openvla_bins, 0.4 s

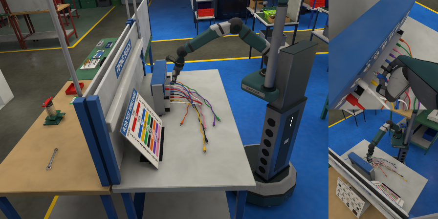R 58 -175 1686, -22 97 -5, 1 5 100, 1, tips 18 36 106, 18 57 108, 6 45 62. Base. Camera 964, -9 -83 -55

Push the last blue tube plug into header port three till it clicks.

120 129 129 129 129 126 0 128 128 128 128 128 128 128 128 128 128 128 128
